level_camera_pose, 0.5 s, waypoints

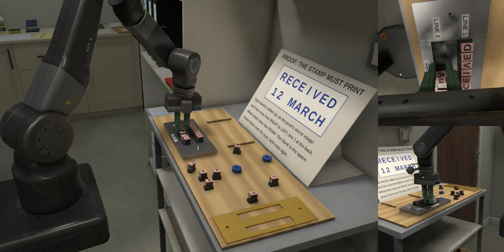R -26 508 956, -7 100 -2, 95 7 31, 17. Base. Camera 554, 0 46 89, 100 0 0
R494627489493600498595507531017 B500500500

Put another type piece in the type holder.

R493628488500600500595500531030
